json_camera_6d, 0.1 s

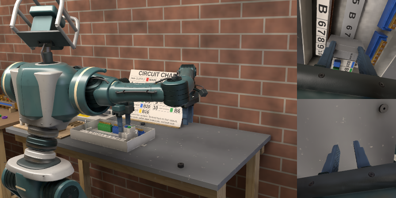R 166 92 1451, 3 97 23, -58 20 -79, 30. L -115 138 1642, 4 97 22, 58 -20 79, 44. Base. Camera 569, -3 -97 -23
{"right": {"position": [0.166, 0.092, 1.451], "rotation": [0.817, 0.103, -0.568, -0.576, 0.203, -0.792], "gripper": 0.030}, "left": {"position": [-0.115, 0.138, 1.642], "rotation": [-0.811, -0.101, 0.576, 0.584, -0.203, 0.786], "gripper": 0.044}, "base": [0.000, 0.000, 0.000]}

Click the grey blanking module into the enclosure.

{"right": {"position": [0.166, 0.092, 1.451], "rotation": [0.817, 0.103, -0.568, -0.576, 0.203, -0.792], "gripper": 0.030}, "left": {"position": [-0.115, 0.138, 1.642], "rotation": [-0.811, -0.101, 0.576, 0.583, -0.204, 0.786], "gripper": 0.058}, "base": [0.000, 0.000, 0.000]}
